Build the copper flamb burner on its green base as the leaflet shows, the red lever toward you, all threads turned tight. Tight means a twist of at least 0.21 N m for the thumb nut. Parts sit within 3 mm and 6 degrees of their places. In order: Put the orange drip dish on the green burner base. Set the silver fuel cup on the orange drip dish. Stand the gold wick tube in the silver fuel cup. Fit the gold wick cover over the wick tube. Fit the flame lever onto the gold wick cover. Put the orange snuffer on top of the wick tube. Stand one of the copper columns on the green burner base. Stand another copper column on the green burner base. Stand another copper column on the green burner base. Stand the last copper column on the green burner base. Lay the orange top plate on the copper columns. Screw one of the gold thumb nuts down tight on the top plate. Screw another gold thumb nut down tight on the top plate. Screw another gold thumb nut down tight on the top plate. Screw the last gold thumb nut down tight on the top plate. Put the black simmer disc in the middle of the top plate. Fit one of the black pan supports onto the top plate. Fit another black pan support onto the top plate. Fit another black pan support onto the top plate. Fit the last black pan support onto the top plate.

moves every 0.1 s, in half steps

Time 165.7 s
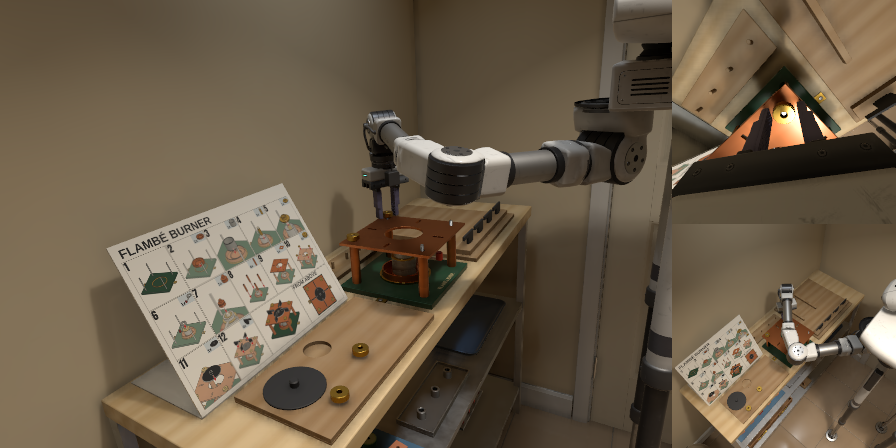C519 R523594523500600499587500549036e545550437

R500500500500386500500
R500500500500380500500e500500496
R500500500500380500500
R500500500500380500500
R500502500500380500500
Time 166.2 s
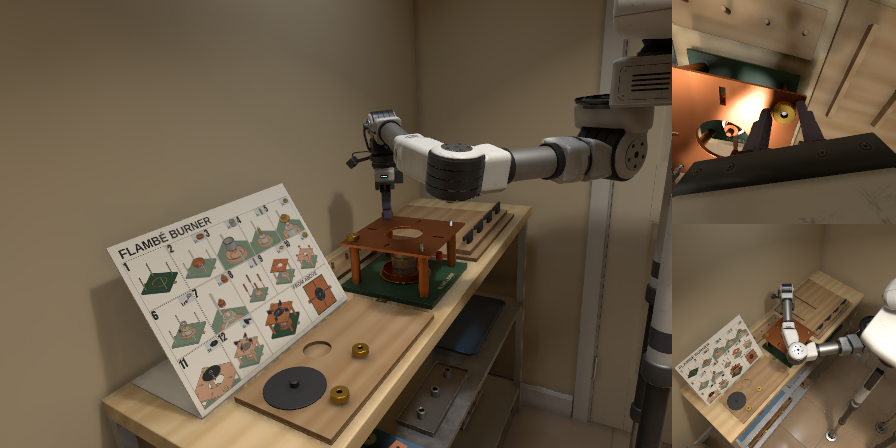C519 R523594523500600499503501600036e545549437

R500500500502378500500
R500500500502378500500
R500500500500380500500
R500500500500380500500
R500500500500380500500e500496502
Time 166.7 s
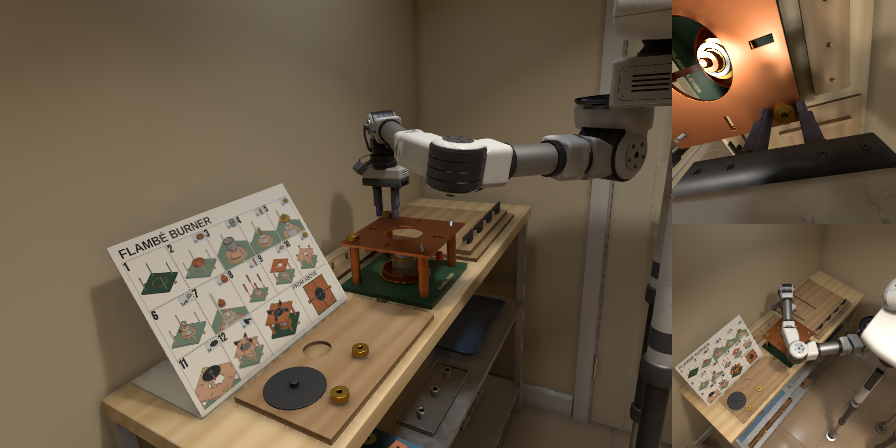C519 R523594523500600499414500552036e545545437

R500498500500380500500
R500500500500380500500
R500500500502378500500
R500500500502378500500
R500500500500380500500
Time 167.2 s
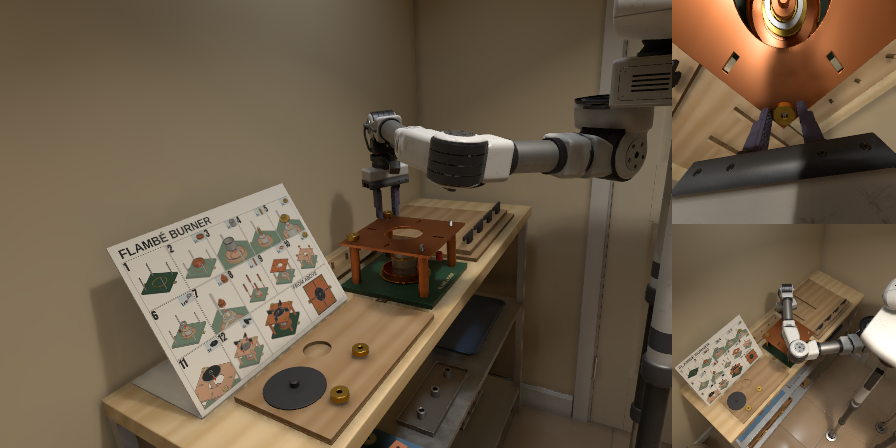C519 R523594523500600500413500450036e545543436

R498500500500380500500
R500500500500380500500
R500500498500380500500
R500500500500380500500
R500500500500380500500e502488500
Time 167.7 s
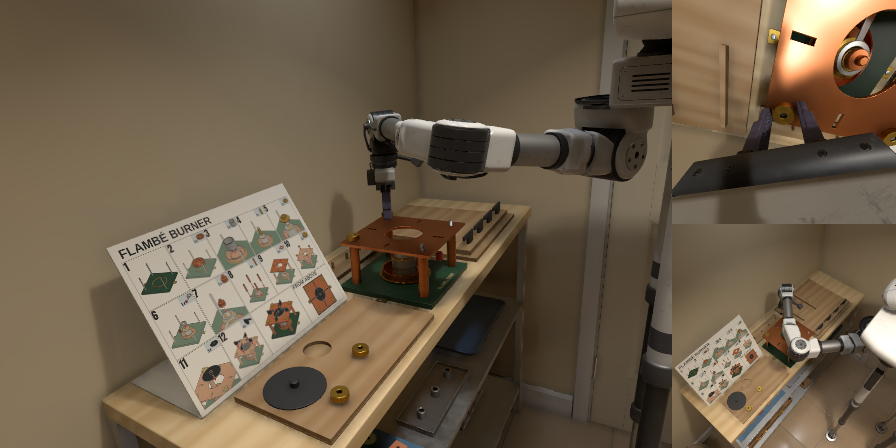C519 R523594523500600499500499400036e546537437

R500500500500380500500
R500500500500378500500
R500500500500378500500
R500500500502388500464
R500498500500428500500
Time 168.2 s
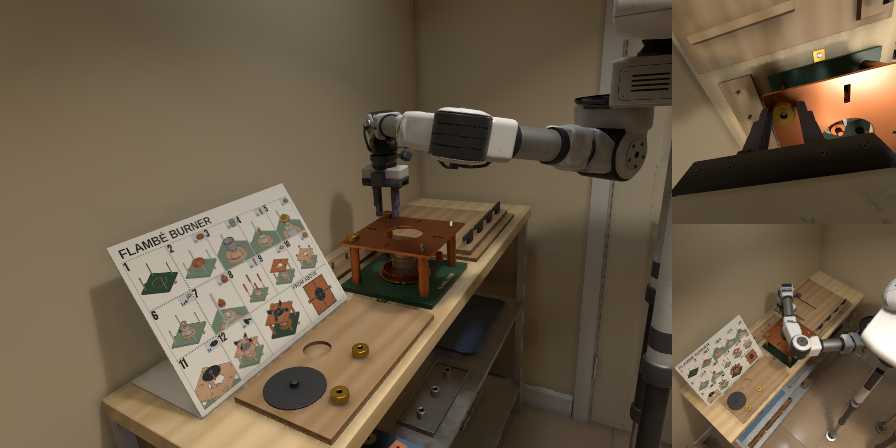C519 R523594523500600499586500450036e547533437

R500500500500470500500
hold
hold
hold
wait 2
R500500500500546500500
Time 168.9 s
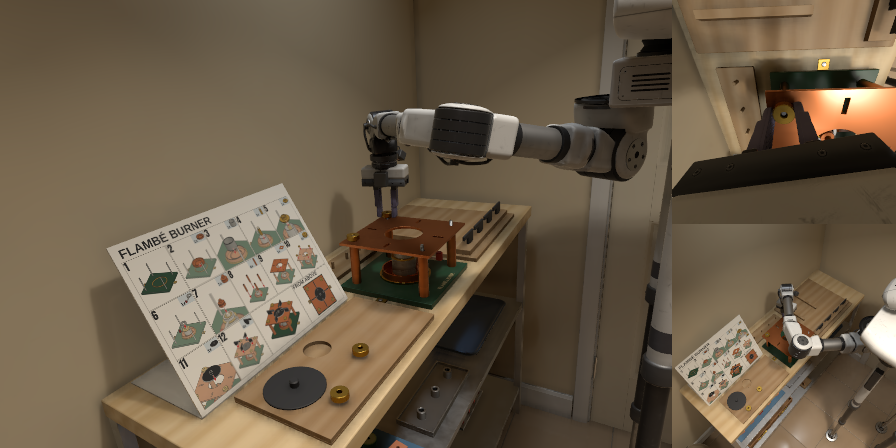C519 R523594523500600499592500461028e547532437

R500500500500594500500
R500500500500618500500e494530497
R500500500500620500500
R500500500500620500500
R500500500500622500500
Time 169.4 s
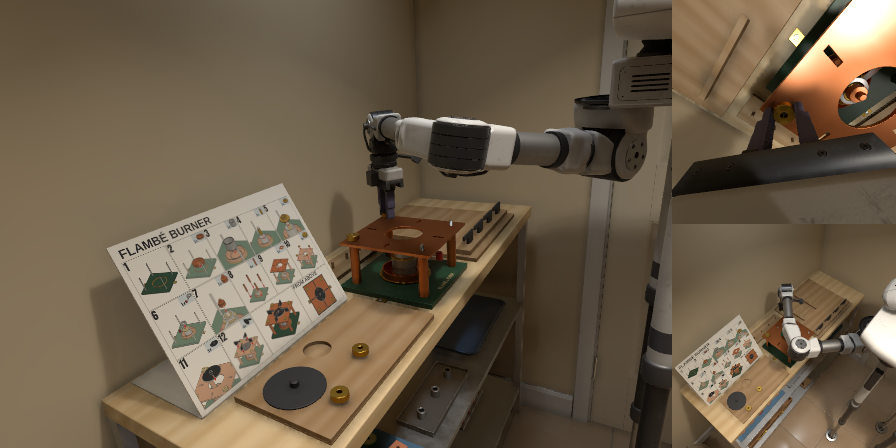C519 R523594523500600499524499403028e546537437

R500500498500620500500
R500500498500620500500
R500500498500620500500
R500500498500622500500
R500500498500622500500
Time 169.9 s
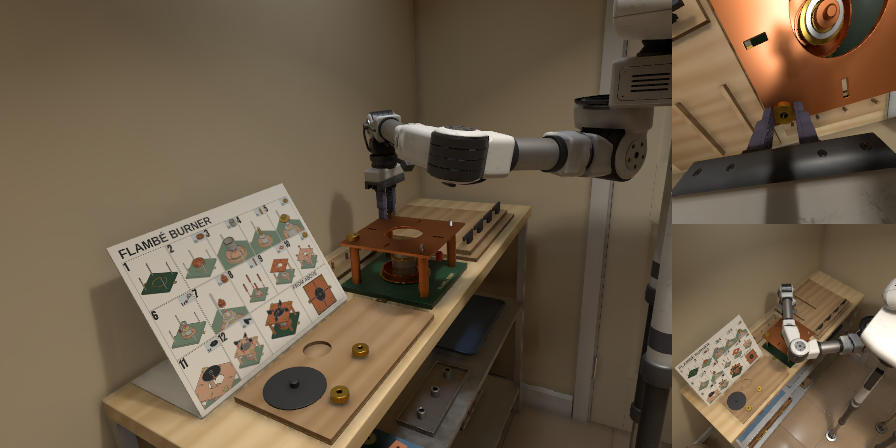C519 R523594523500600500427500432028e546541437

R500500498500620500500
R500500498500620500500
R500500498500620500500e498518500
R500500498500620500500
R500500498500620500500
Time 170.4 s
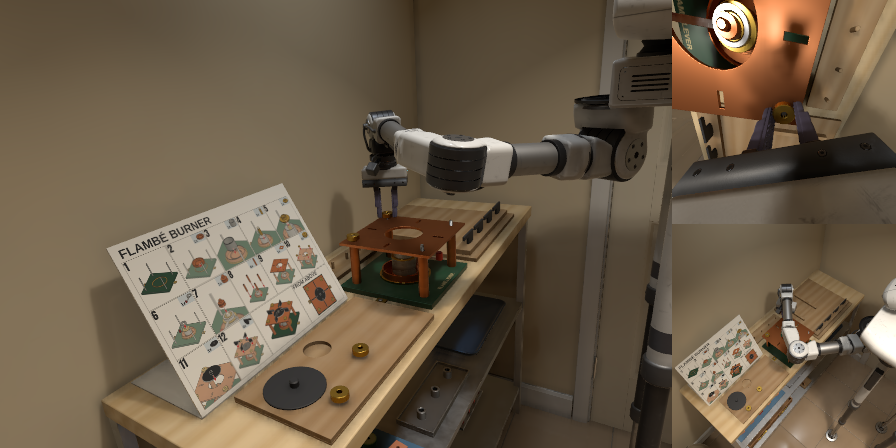C519 R523594523500600499402500520028e545545437

R500500498500622502500
R500502498500622502500
R500502498500620500500
R500502498500620500500
R500502498500620500500
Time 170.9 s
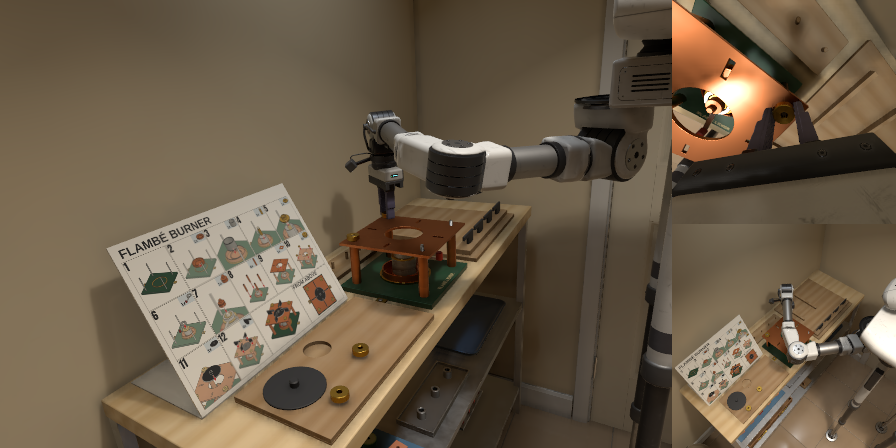C519 R523594523500600499479501598028e545547437

R500502498500620500500
R500502498500620500500e500514498
R500502498500622500500
R500502498500622500500
R500502500500614500510
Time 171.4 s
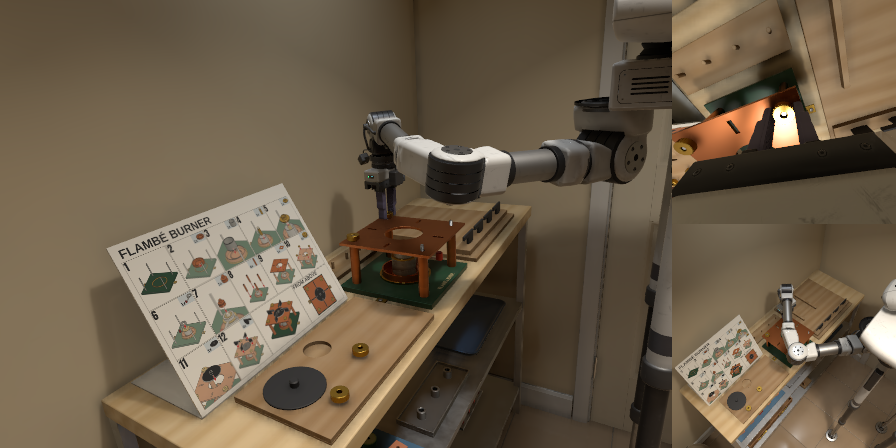C519 R523594523500600499575500566028e545550437

R500502500500574500508
hold
hold
R500500500500500500500
hold
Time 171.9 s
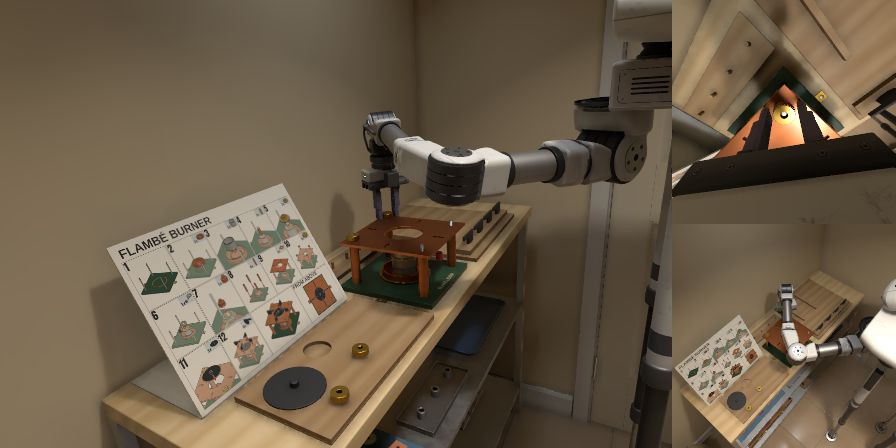C519 R523595523500600499592500538036e544551437

R500500500500492500500
R500500500500452500500
R500500500500410500500
R500500500500386500500e500500498
R500500500500380500500
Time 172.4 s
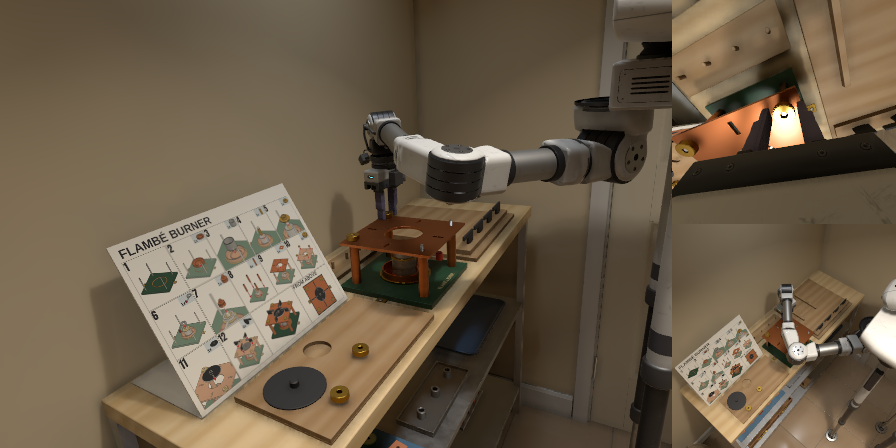C519 R523594523500600499562501579036e545550437

R500500500500380500500
R500500500500380500500
R500500500500380500500
R500500500500378500500
R500500500500378500500
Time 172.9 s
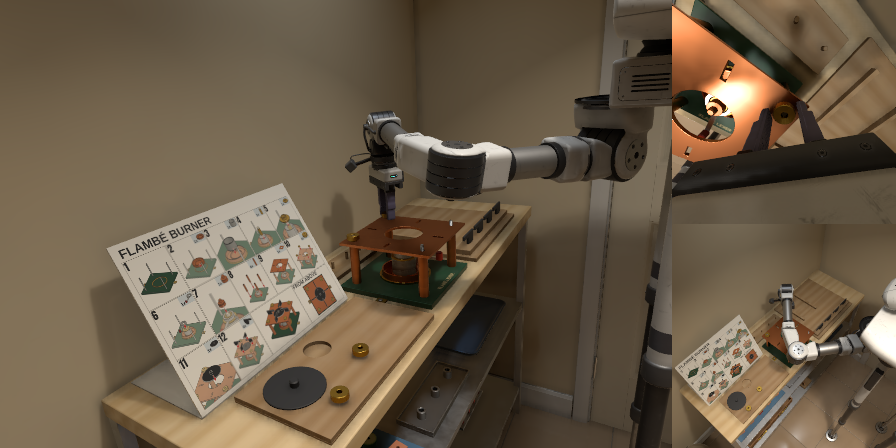C519 R523595523500600499462501592036e545547437

R500500500500380500500e500494500
R500500500500380500500
R500500500502380500500
R500500500500380500500
R500500500500380500500
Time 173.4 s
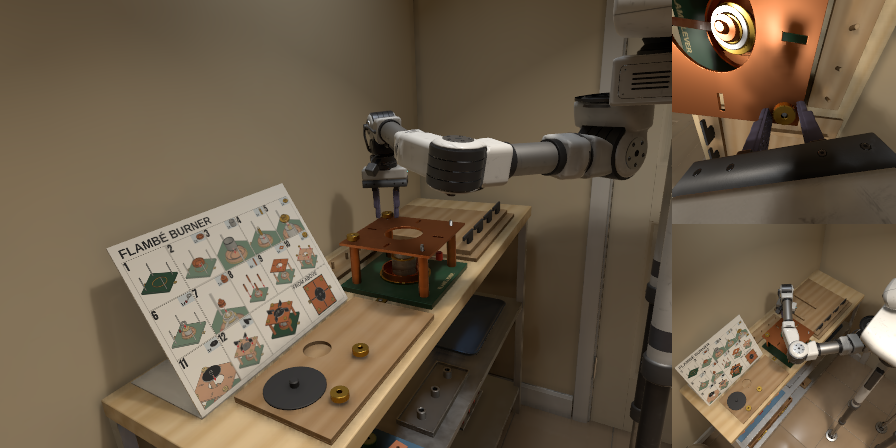C519 R523595523500600499401500512036e545545437

R500500500500378500500
R500500498500378500500
R500500500500380500500e502490500
R500500500500380500500
R500500500500380500500
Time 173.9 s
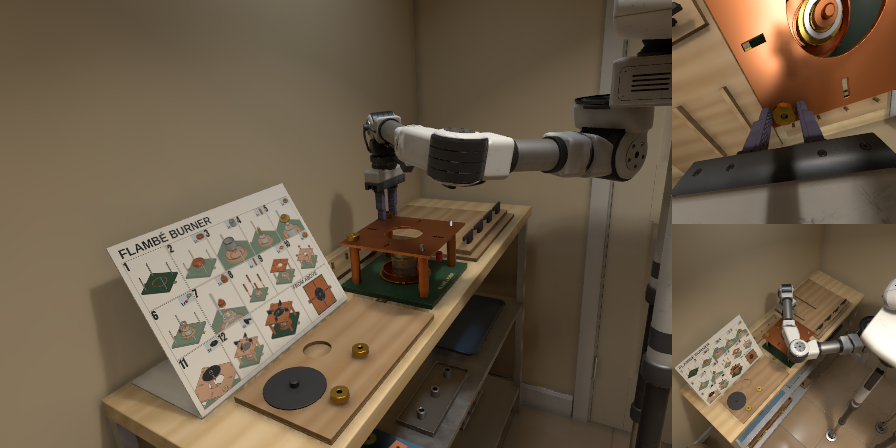C519 R523595523500600499441500419036e546542437

R500498500500380500500
R500500500500380500500
R500500500500380500500e502486502
R500500500500378500500
R500500500500378500500
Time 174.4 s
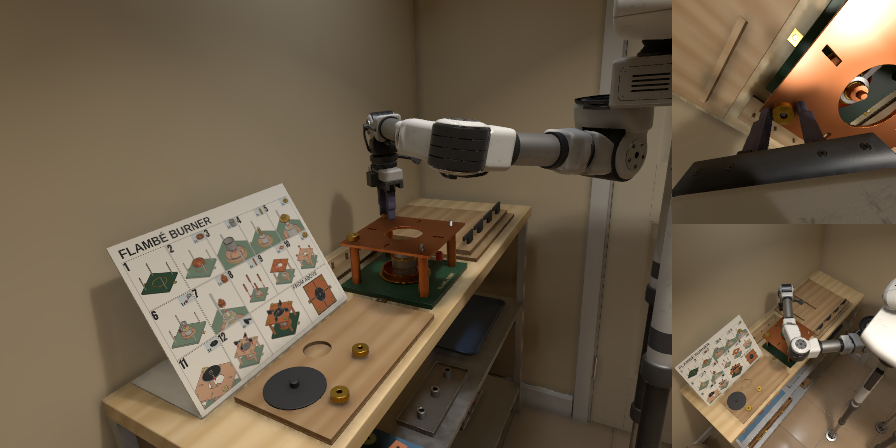C519 R523595523500600499541499409036e546537437

R500500500500380500500
R500500500500388500464
R500500500500426500500
hold
R500500500
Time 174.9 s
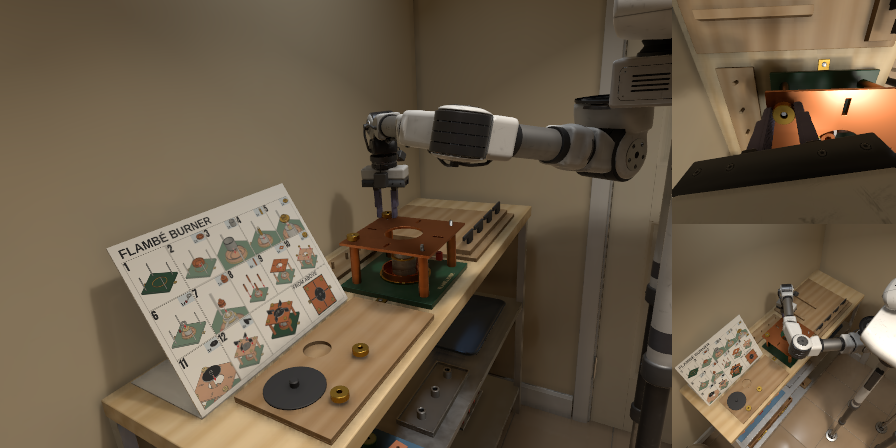C519 R523595523500600499592500462028e547532437

R500500500500500500500
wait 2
R500500500500548500500e496518500
R500500500500594500500
R500500500500618500500
R500500500500620500500
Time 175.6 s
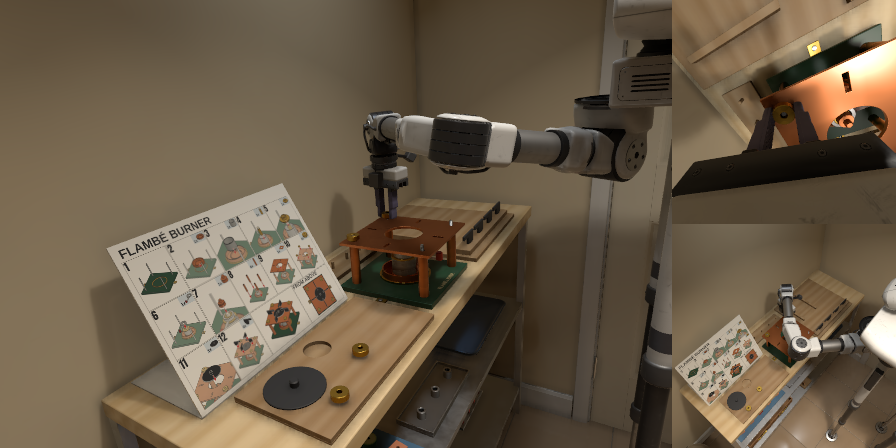C519 R523595523500600500561500421028e547536436

R500500500500622500500
R500500498500622500500
R500500498500620500500
R500500498500620500500
R500500498500620500500
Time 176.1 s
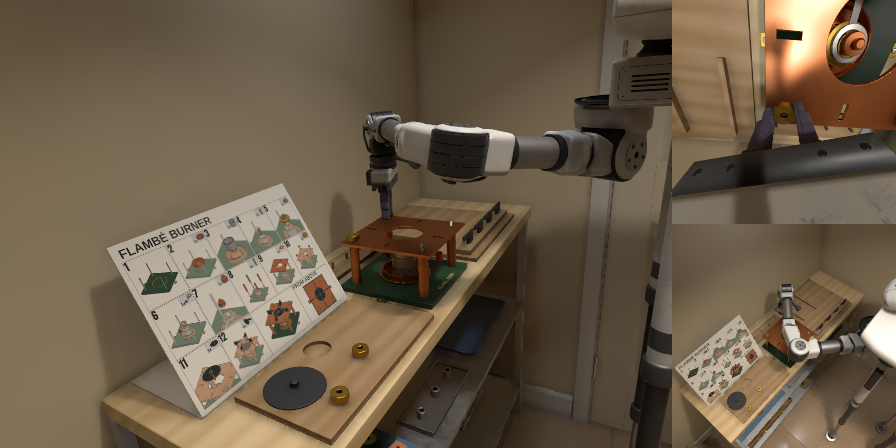C519 R523595523500600499461500408028e546540437

R500500498500620500500
R500500498500620500500e498520498
R500500498500622500500
R500500498500622500500
R500500498500620500500
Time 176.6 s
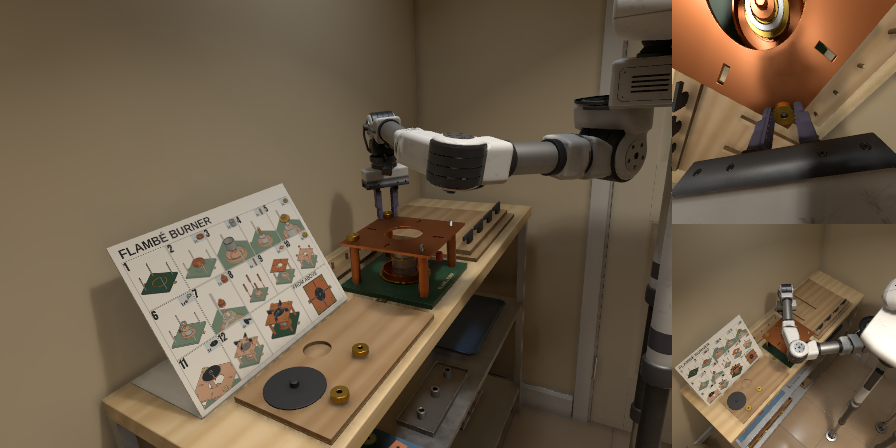C519 R523595523500600499401500489028e545544437

R500500498500620500500
R500500498500620500500
R500500498500622500500
R500500498500622500500
R500500498500620500500
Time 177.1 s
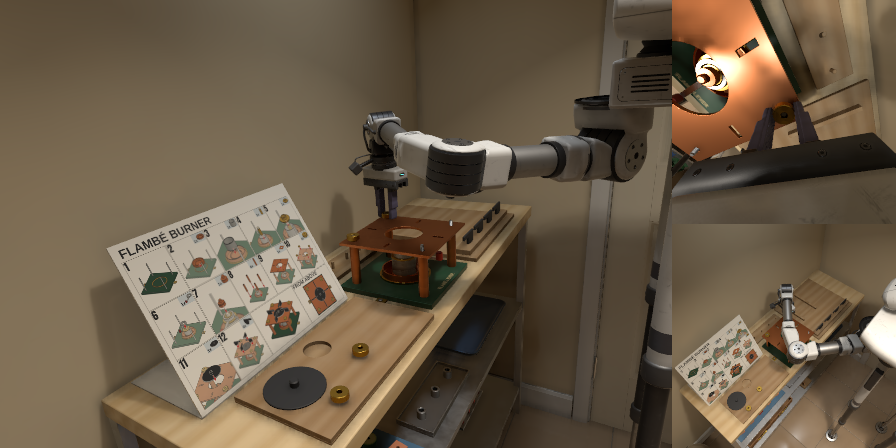C519 R523595523500600499442501581028e545547437

R500500498500620500500
R500500498500622500500
R500500498500622500500
R500500498500620500500e500514498
R500500498500620500500
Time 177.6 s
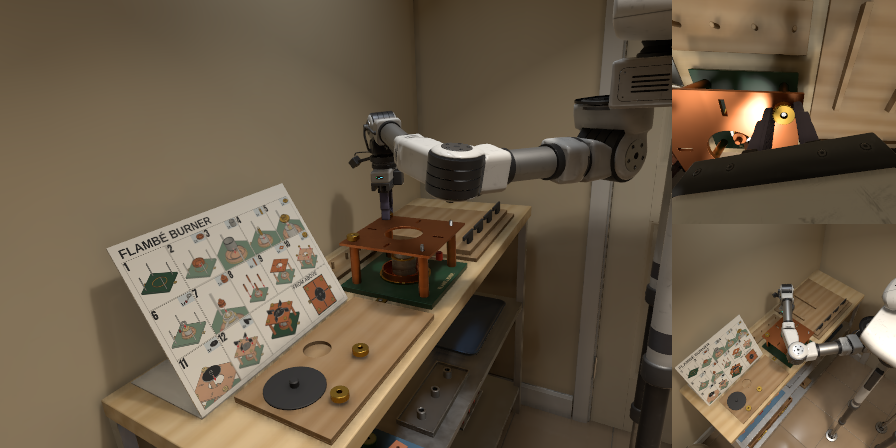C519 R523595523500600499542501591028e545549437

R500500498500620500500
R500500498500614500510
R500500498500574500508
R500500500500530500500
hold
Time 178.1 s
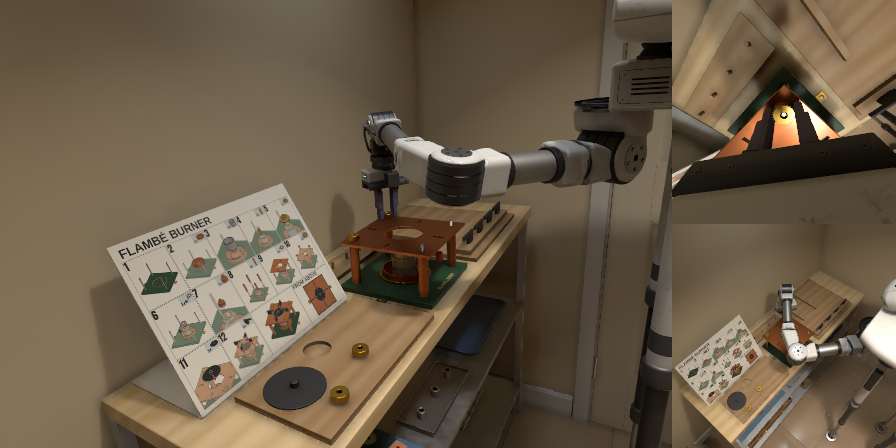C519 R523595523500600499593501538030e545551437

hold
R500500500
R500500500500492500500
R500500500500452500500
R500500500500410500500
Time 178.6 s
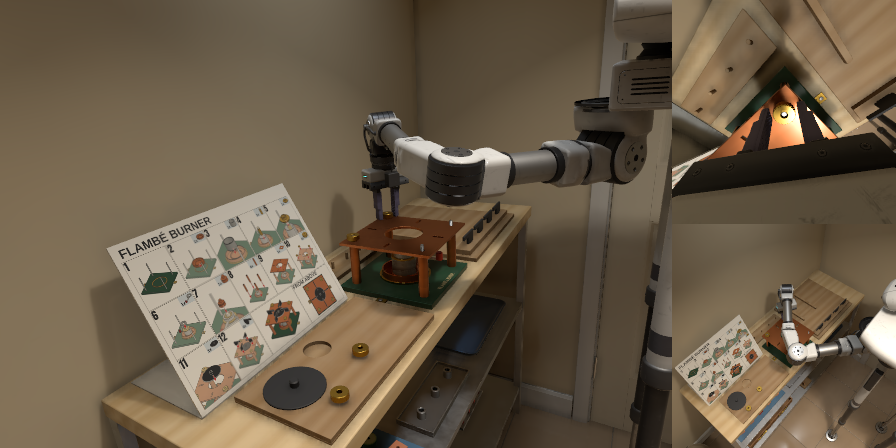C519 R523595523500600499587501549036e545550437

R500500500500384500500e500498498
R500500500500378500500
R500500500502378500500
R500502500500378500500
R500500500500378500500
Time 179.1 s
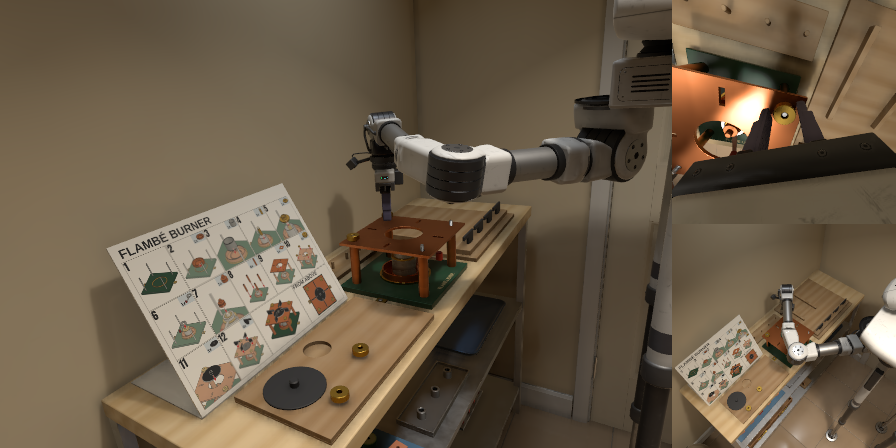C519 R523595523500600499502501600036e545549437

R500500500500378500500
R500500500502378500500
R500500500502378500500e500498500
R500500500500378500500
R500500500500378500500
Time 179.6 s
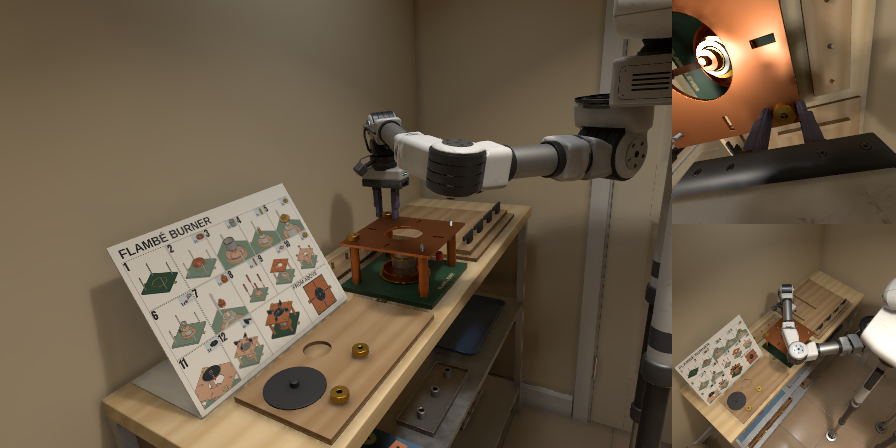C519 R523595523500600499413500550036e545547437

R500500500500378500500
R500498500502378500500
R500500500502378500500
R500500498500378500500
R500500500500378500500
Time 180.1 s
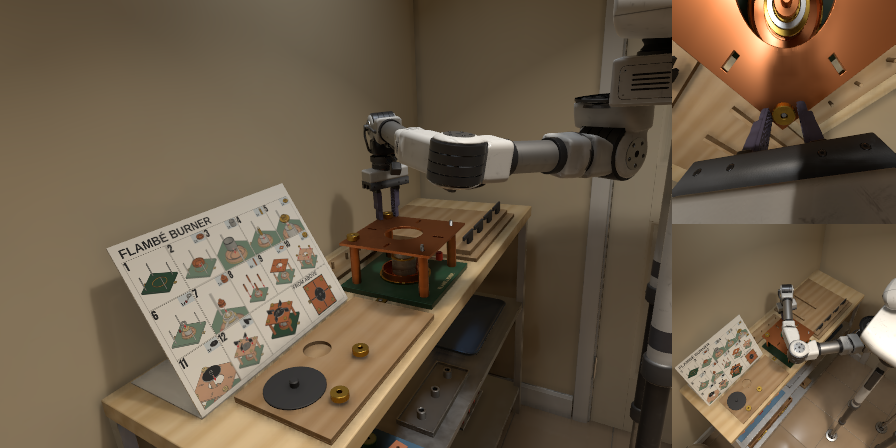C519 R523595523500600499415500448036e545543436

R500500500500378500500
R500500500500378500500e502490500
R500500500500378500500
R500500500500378500500
R500498500500384500492
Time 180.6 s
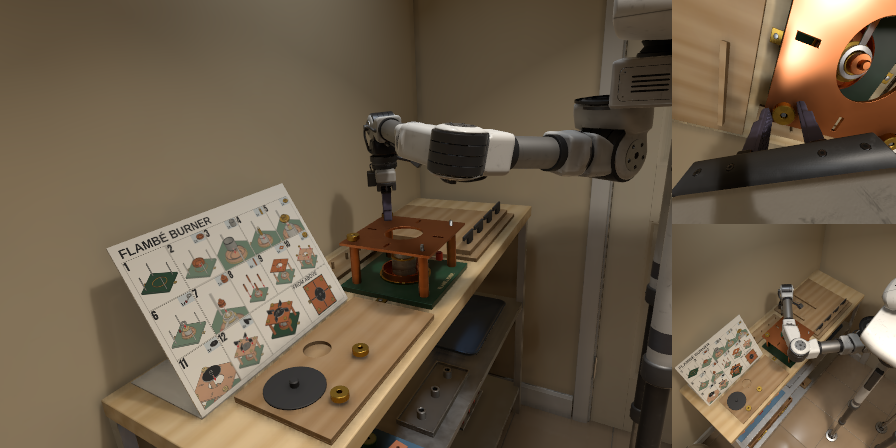C519 R523595523500600499505499400036e546539437

R500500500500424500500
hold
R500500498500496500492
hold
R500500500500500500492
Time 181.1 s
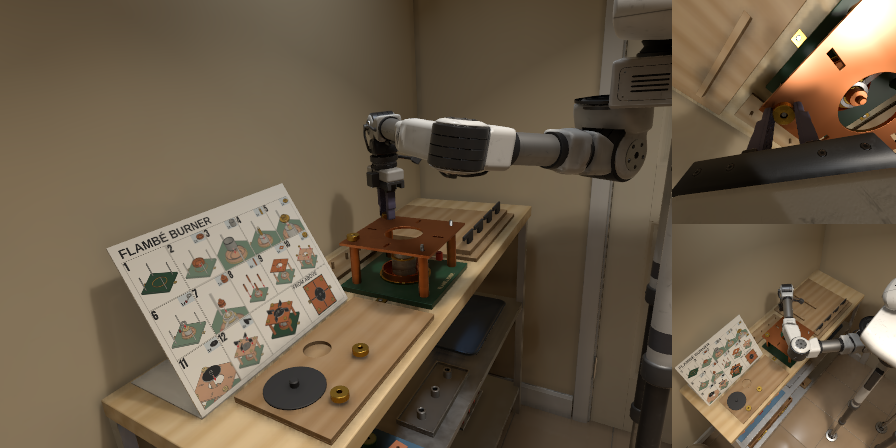C519 R523595523500600499538499407028e546537437

hold
hold
R500500498500546500500
R500500498500592500500
R500500498500618500500
R500500500500620500500e496524500
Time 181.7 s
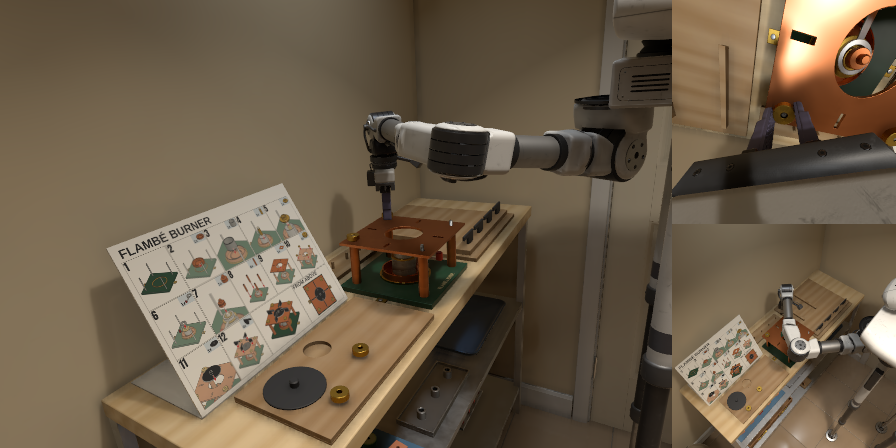C519 R523595523500600499478499403028e546539437

R500500500500618500500
R500500500500618500500
R500500498500618500500
R500500498500620500500
R500500498500620500500
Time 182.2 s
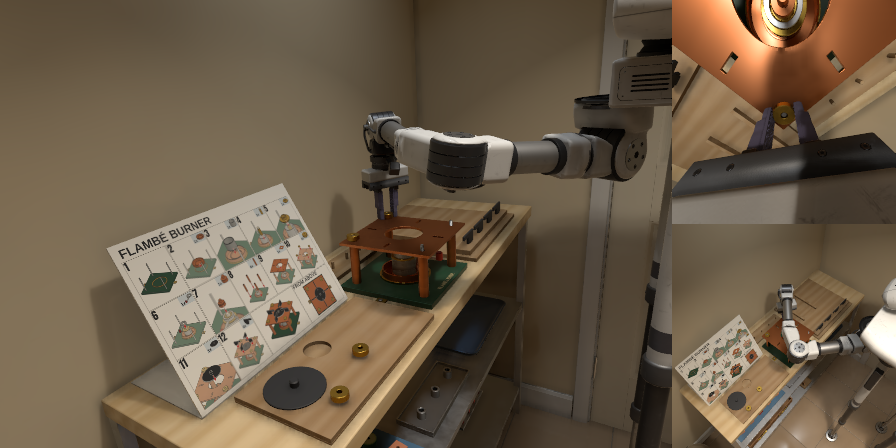C519 R523595523500600499405500470028e545544437

R500500500500618500500
R500500500500618500500
R500500500500618500500
R500500498500618500500
R500500498500618500500e498518504
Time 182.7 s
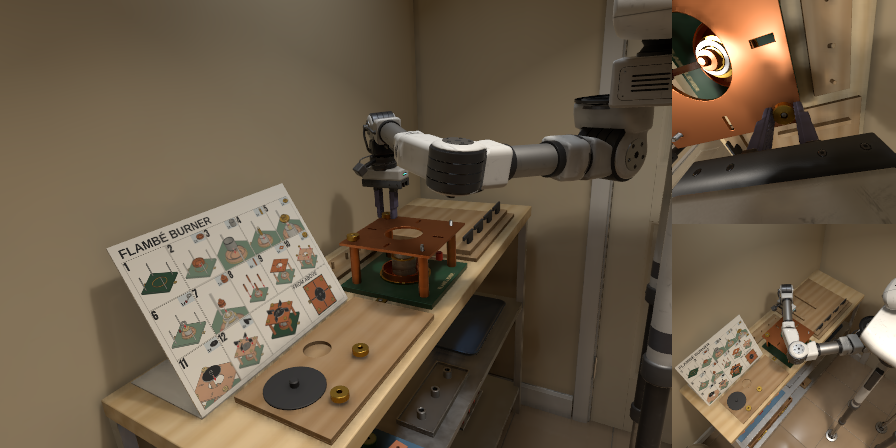C519 R523595523500600499425501567028e545546437

R500500498500620500500
R500500500500620500500
R502500500500620500500
R502502500500618500500
R502502498500620500500
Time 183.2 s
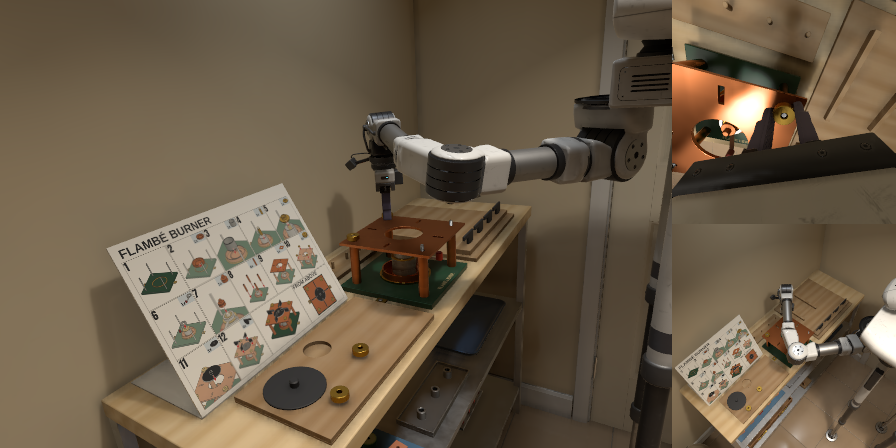C519 R523595523500600499519501598029e545549437

R502502498500614500500
R500500498500576500500
hold
hold
hold
R500500500500500502510
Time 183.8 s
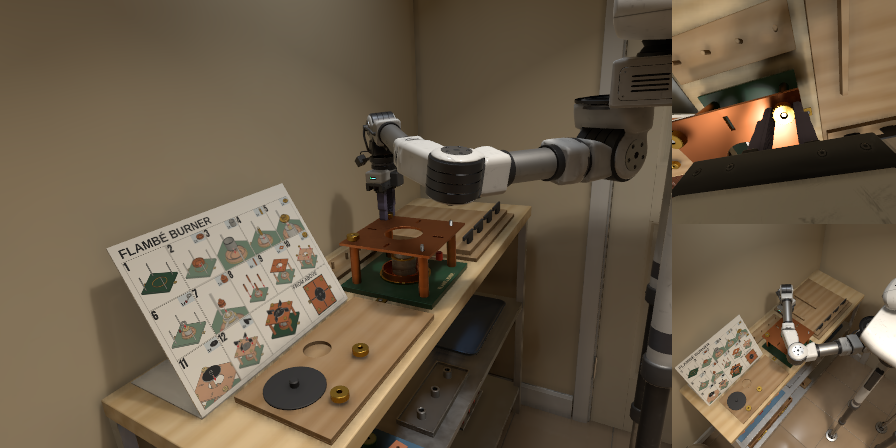C519 R523595523500600499559500581027e545550437

R500500500500500502509
hold
hold
hold
hold
R500500500
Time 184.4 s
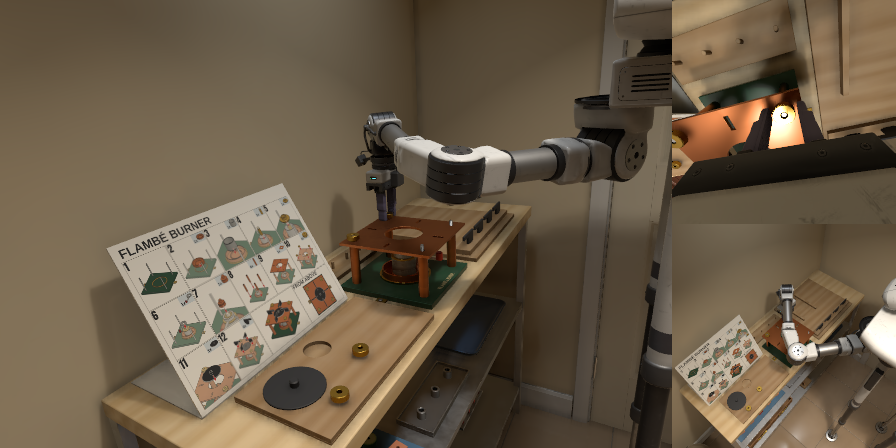C519 R523595523500600499559501581036e545550437

hold
hold
R500478500500500500506e502476496
R499458494500496500500e507448493
R493448469500482500500e515448475
R486454440500464498500e523466456
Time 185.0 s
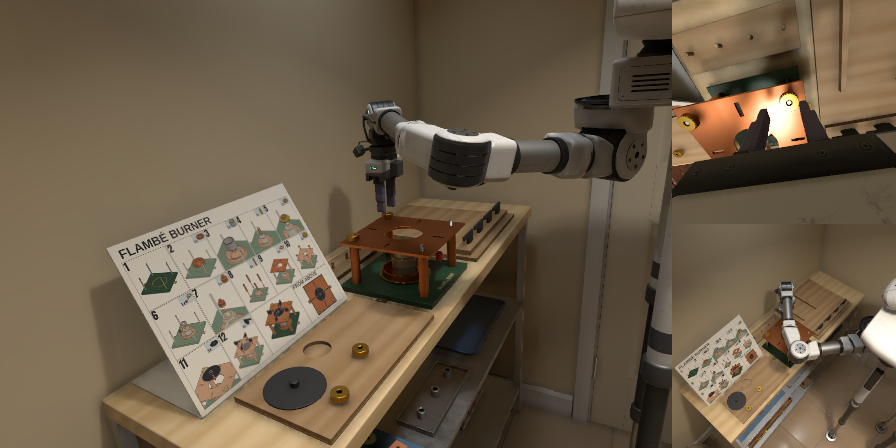C519 R523588521499600499555501583042e546542435

R478470409500446498500
R472488386500434500500
R471502376500428500500
R471510374500428500500
R469518376500428500500
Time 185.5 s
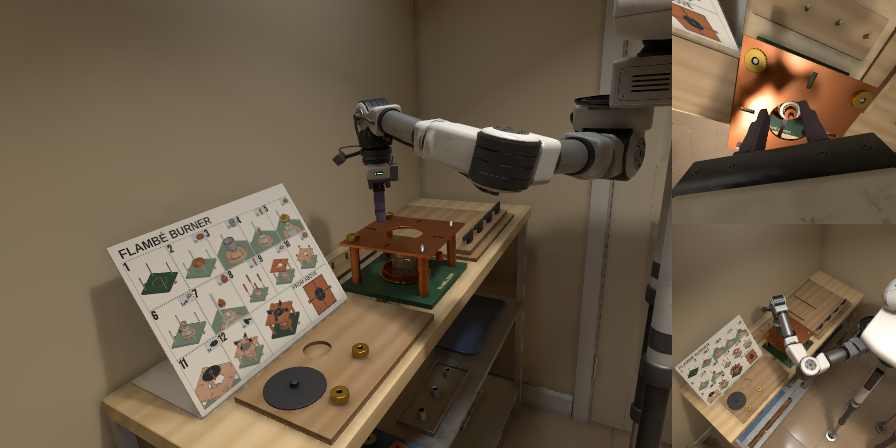C519 R516586490500600500496500600042e558541415

R469522376500428500500
R471524378500428500500
R471528378498428500500
R471530378498430500500
R471532380500430500500
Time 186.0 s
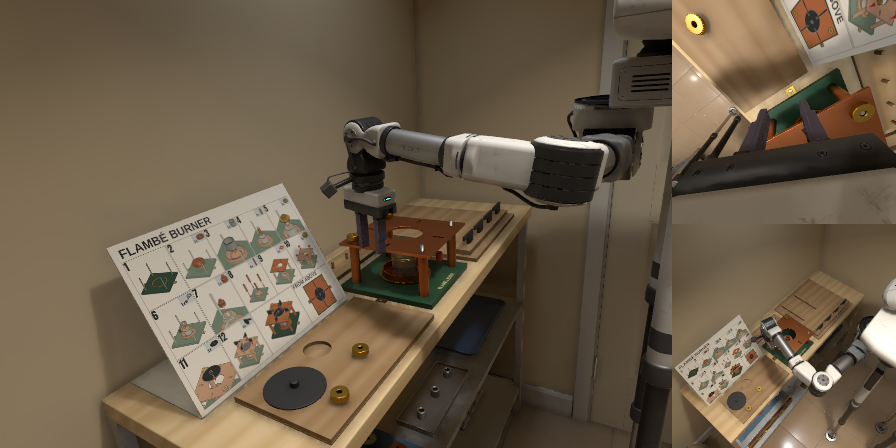C519 R508593459500600499438501578042e572543399

R471536380500430500500
R471540380500430500500
R472544382500432500500
R472546384500434500500
R474552391498436500500
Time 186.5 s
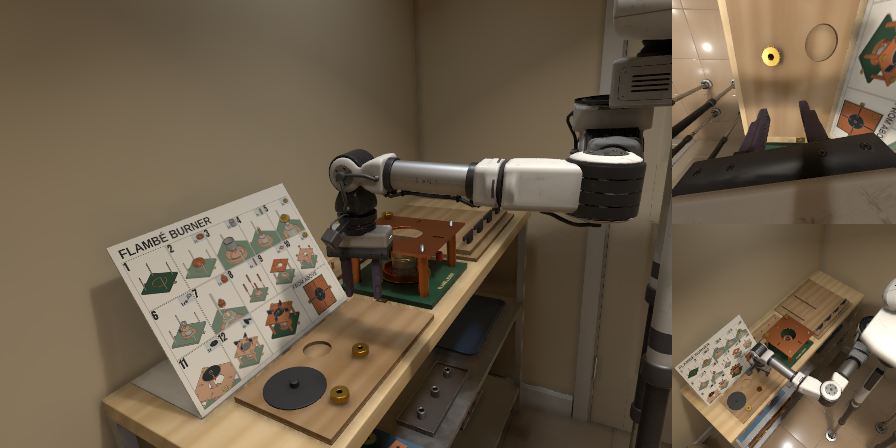C519 R501604429501600500404501528042e582548392

R476556403498442500500
R483552430500460502500
R490542459500476502500
R496524483
R498510496
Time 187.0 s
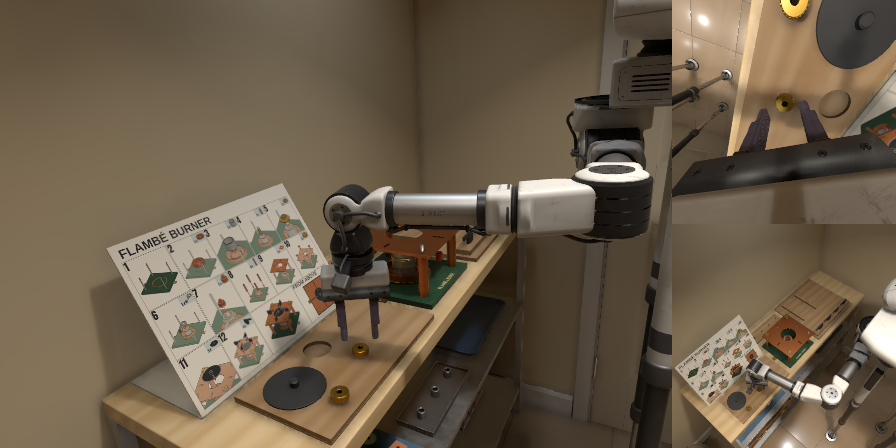C519 R498614416501600500400501502042e584553390

hold
hold
R498510502
R498524502
R498532502
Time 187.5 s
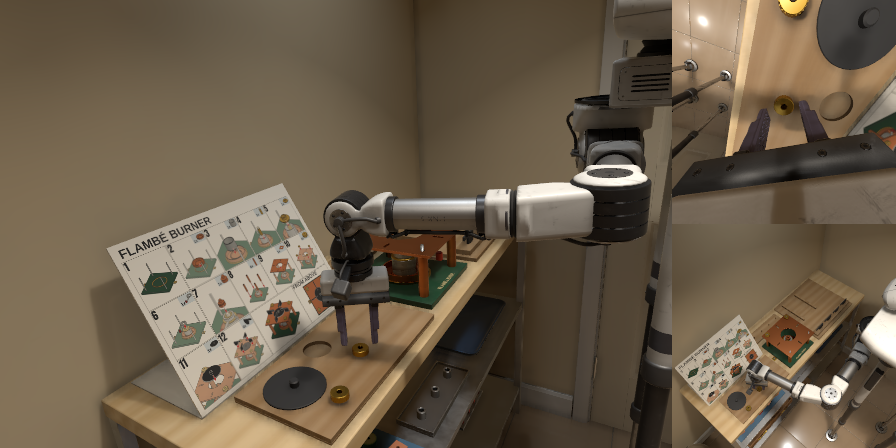C519 R498617416500600500400500502042e584554390

R500530500
R500524500e498520502
R500518500
hold
hold
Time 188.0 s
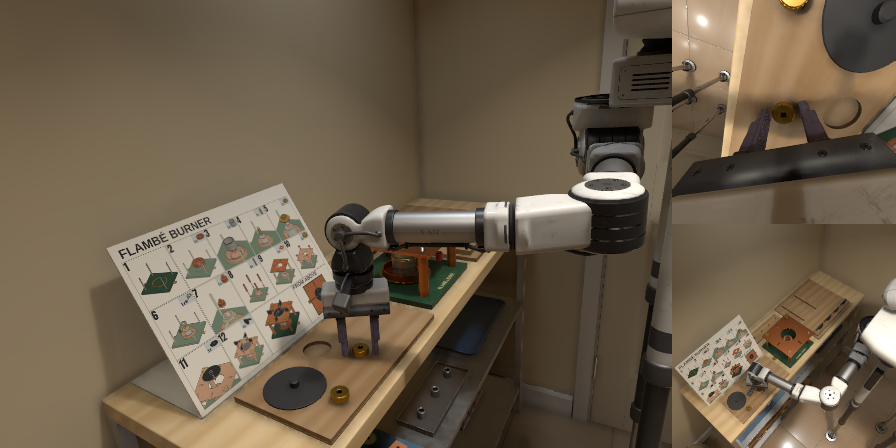C519 R498622416500600500400500503042e584558390

hold
R500500500500500500460
R500500500500500500460
R500500500500500500460
hold
hold
R500500500500500500472
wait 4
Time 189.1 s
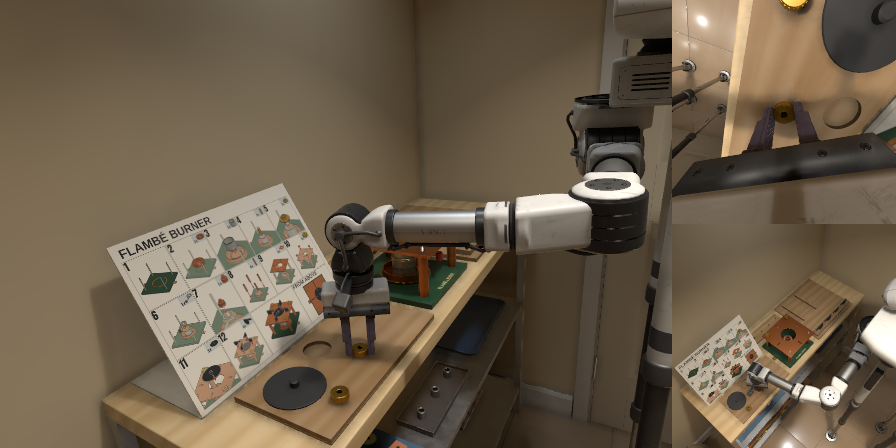C519 R498622416500600500400500503028e584558390

R504478504500494500500
R507456509500482500500
R518438524500454500500
R530436537500426500500
R537440548500408498500
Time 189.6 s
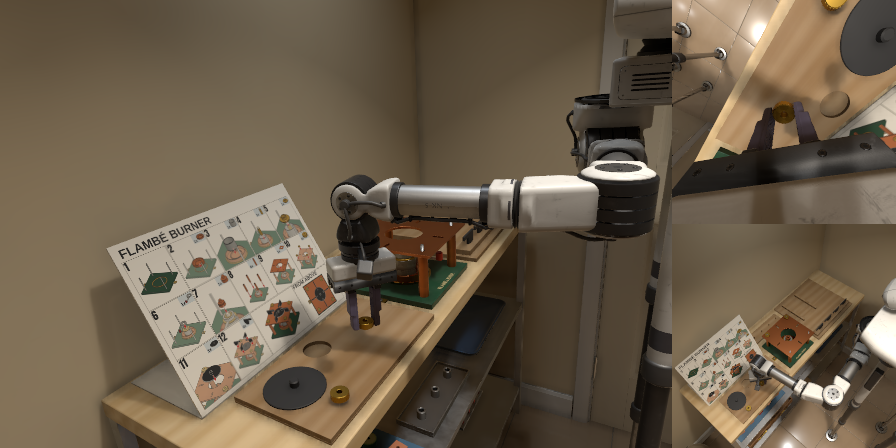C519 R502609422500600499406500465028e585552389

R539448548500402498500
R539454550500400500500
R539458550500398500500
R539460550500398500500
R539464550502400500500
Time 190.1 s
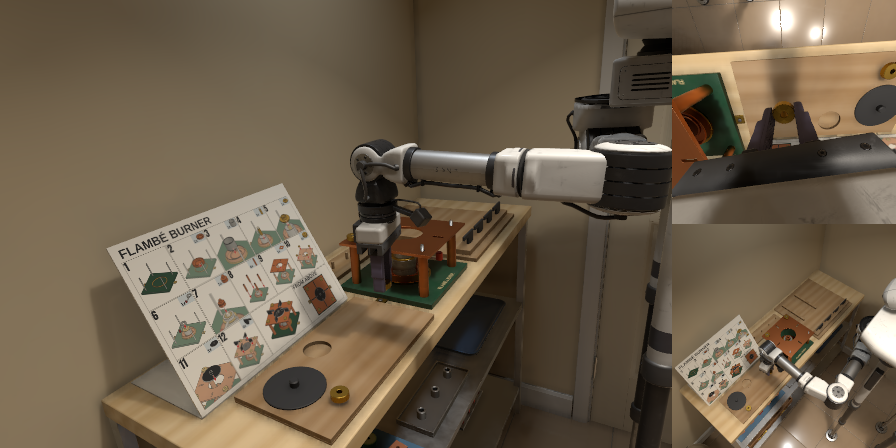C519 R512598434500600499467499406028e588545388

R539466550502400500500e506476501
R539468550502400500500e504476502
R539470550500400498500e502470504
R539472550500400500500e501464506
R539474552500398500500e501464506
